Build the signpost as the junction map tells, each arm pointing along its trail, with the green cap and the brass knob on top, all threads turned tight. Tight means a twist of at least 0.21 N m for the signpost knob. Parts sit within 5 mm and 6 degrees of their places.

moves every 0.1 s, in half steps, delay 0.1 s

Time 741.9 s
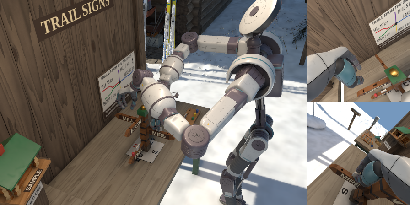C533 R498776600497600495461495408000t522547653i530568654m506567654e558686722 L457726588500600499590500456026t521465653i530419655m505419655e537701481

hold
hold
hold
Rt502521492i499486494m500492496
R500498500t501508497i500495498m500497498
Rt500499500i500501500m500501500
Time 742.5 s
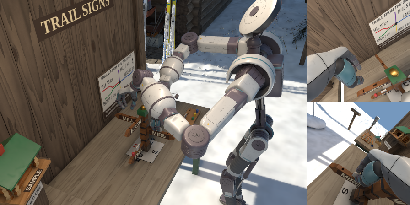C533 R498777600497600495461495408001t522546653i530568654m506567654e558687722 L457726588500600499590500456026t521465653i530419655m505419655e537701481

hold
Ri500501500m500501500
Rt500500499m500501500
Rt500498500i500502500m500503500
R498498498t500494500i500507500m500508500
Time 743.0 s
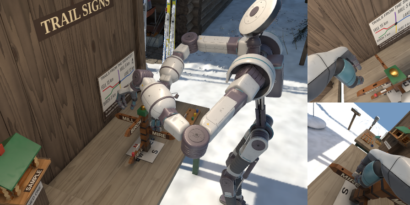C533 R498777600497600495461495408006t522544653i530571654m506571655e558687722 L457726588500600499590500456026t521465653i530419655m505419655e537701481

R498492498t500490500i500510500m500511500
R500482500i500509500e500482502
R502466502t500495500m500505500e501472504
R503456505e504468509
R511454515500508500500
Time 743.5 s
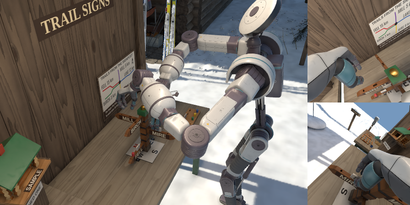C533 R498771600497600495461495408026t522535653i530581654m506581655e559682723 L457726588500600500590500456026t521465653i530419655m505419655e537701481

R520464531500520500500
R533482555500530498500
R545500574500534498500
R551516583500538498500
R550522585500538498500
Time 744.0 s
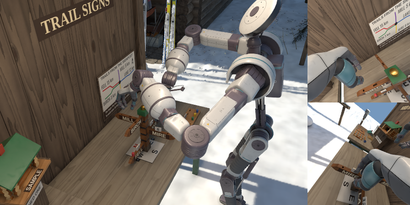C533 R507767614496600497439495421026t522535653i530581654m506581655e568679737 L457726588500600500590500456026t521465653i530419655m505419655e537701481

R549528583502538498500
R547530580502538498500e567550565
R546532578502540498500e567550558
R546536578502540498500e570550553
R546538578500538498500e571552547
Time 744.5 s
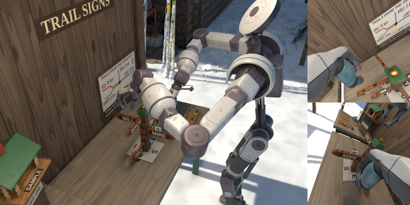C533 R519775635497600499415496447026t522535653i530581654m506581655e586693754 L457726588500600500590500456026t521465653i530419655m505419655e537701481

R546538578500538498500e572548543
R548542579500538498500e571548539
R546542576502538498500e572544535
R544544576502538498500e571540531
R544544576502538498500e570538526
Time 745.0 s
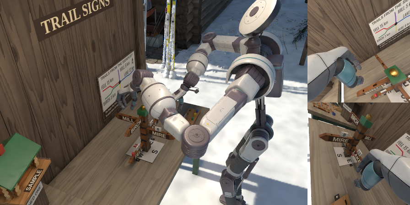C533 R530785656497600499402497478026t522535653i530581654m506581655e605704765 L457726588500600500590500456026t521465653i530419655m505419655e537701481

R544546576500538498500e570536524
R544548576500538498500e569534522
R544548576500540498500e566532517
R545550574500538498500e565530513
R541552571500538498500e561530510
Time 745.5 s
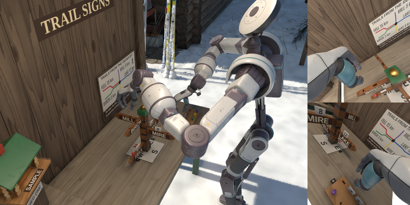C533 R543798677499600499401499516026t522535653i530581654m506581655e624713771 L457726588500600500590500456026t521465653i530419655m505419655e537701481

R540554569502538498500e556528507
R537554562502536498500e547526502
R529548552500530498500e537522500
R521542535500522498500e523522499
R512534521500516498500e511520496
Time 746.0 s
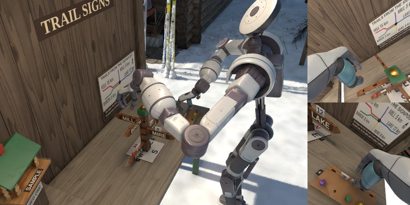C533 R550810690500600500408500540026t522535653i530581654m506581655e636719772 L457726588500600499590500456026t521465653i530419655m505419655e537701481

R505518507e501512496
R500504502502504500500e498502498
hold
hold
R502510498
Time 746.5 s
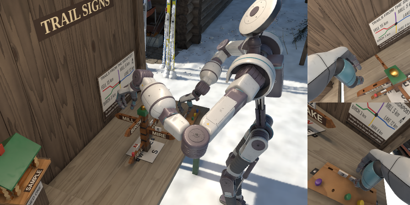C533 R551812691500600500410500544026t522535653i530581654m506581655e636720771 L457726588500600499590500456026t521465653i530419655m505419655e537701481

R502516498
R502524500
R502526500
R502528500
R500524500
